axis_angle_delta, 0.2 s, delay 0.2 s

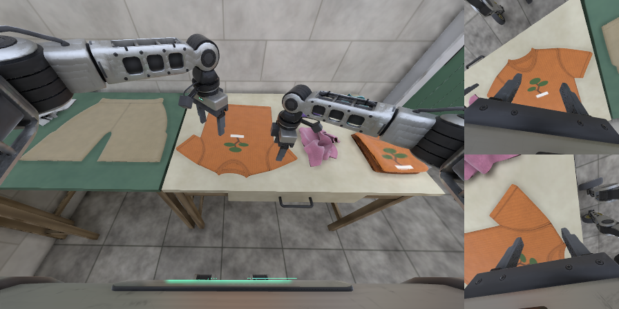R 491 -174 895, 0 0 -100, -100 10 0, 77. L 504 67 1000, 0 0 -100, 68 73 0, 77. Base. Head 0 52. Camera 115 0 1341, 62 0 -79, 0 -100 0

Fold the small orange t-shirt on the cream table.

right position: 0.1 0.1 -2.4; gripper: 6.7
left position: 0.5 2.6 -5.6; rotation: 0.00 -0.03 -1.00 15.6; gripper: 6.7
